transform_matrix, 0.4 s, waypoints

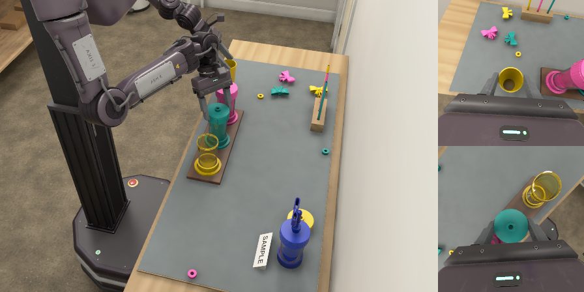R 367 -3 945, 25 -23 -94, -69 -73 0, 69. L 332 282 928, 64 4 -76, 6 -100 0, 55. Base. Camera 614 -995 1823, -17 69 -71, 97 24 1
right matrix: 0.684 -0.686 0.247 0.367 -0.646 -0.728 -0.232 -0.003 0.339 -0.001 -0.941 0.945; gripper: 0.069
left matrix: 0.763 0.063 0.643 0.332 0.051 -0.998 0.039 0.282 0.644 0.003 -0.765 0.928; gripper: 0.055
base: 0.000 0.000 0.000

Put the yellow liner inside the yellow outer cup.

right matrix: 0.685 -0.686 0.247 0.368 -0.645 -0.728 -0.233 -0.002 0.339 0.000 -0.941 0.944; gripper: 0.085
left matrix: 0.763 0.055 0.644 0.334 0.043 -0.999 0.034 0.280 0.645 0.001 -0.764 0.933; gripper: 0.045
